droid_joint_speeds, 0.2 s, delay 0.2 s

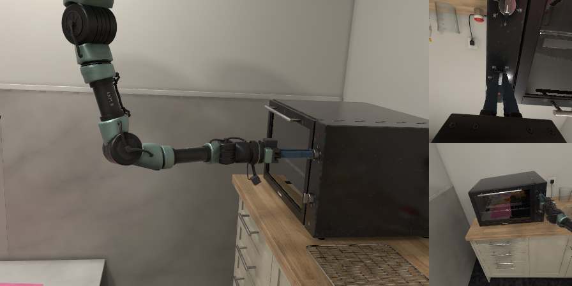R joints 39 13 -63 84 -80 -22 92, 661 78 1177, 100 0 0, 0 100 1, 9. Torso joints 878. Camera 205 -1063 1465, 15 96 -22, 99 -14 5

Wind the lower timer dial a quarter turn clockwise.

[0.04, -0.06, -0.01, 0.04, -0.02, 0.03, -0.03, 0.70, 0.000]
